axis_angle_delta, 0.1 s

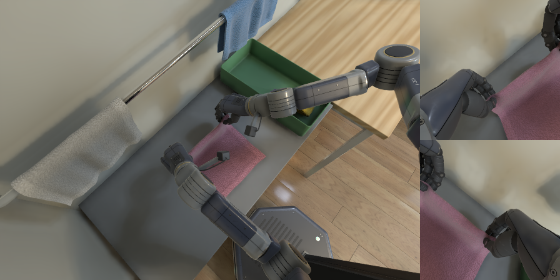R 543 -125 78, 14 13 -98, 97 17 17, 2, tips 17 42 122, 21 60 126, 4 58 125, -12 54 122, -28 55 110. L 551 66 78, 14 -12 -98, -97 17 -16, 2, tips 17 -43 122, 21 -60 125, 4 -58 125, -12 -55 122, -27 -56 109. Camera 315 171 775, 28 -28 -92, -74 -67 -3

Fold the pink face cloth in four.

right position: -2.5 0.1 1.0; rotation: 0.17 -0.98 0.00 3.0; gripper: 0.0; thumb: 0.0 1.0 -0.4; index: 0.0 -0.9 -0.3; middle: 0.0 -0.4 -0.2; ring: 0.0 0.0 0.0; little: 0.0 0.0 0.0
left position: -2.5 0.1 1.1; rotation: -0.29 -0.96 0.00 3.3; gripper: 0.0; thumb: 0.0 -0.8 -0.3; index: -0.1 0.9 -0.3; middle: 0.0 0.3 -0.1; ring: 0.0 0.0 0.0; little: 0.0 0.0 0.0
